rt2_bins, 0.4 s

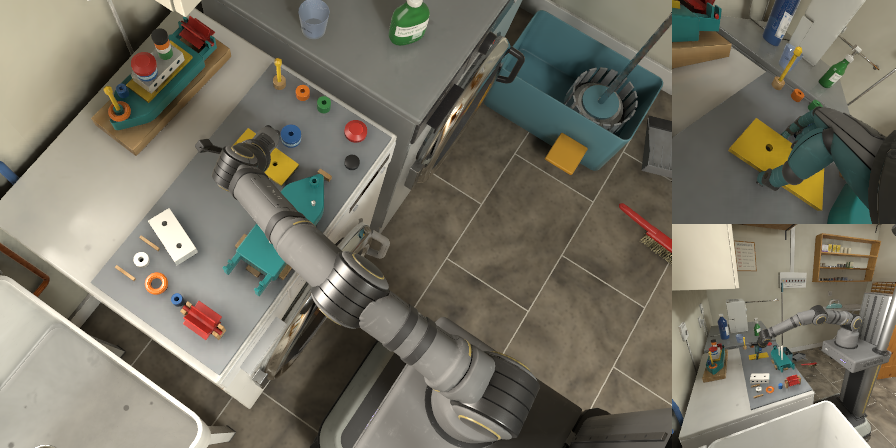R 637 -187 21, 21 -2 -98, -7 -100 0, 38, tips 13 3 105, 13 70 106, 5 37 62. Base. Camera 244 220 1264, 14 -28 -95, -82 -57 5

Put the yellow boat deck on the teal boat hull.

0 128 128 128 128 128 128 187 128 137 128 128 121 128 128 128 124 128 128 128
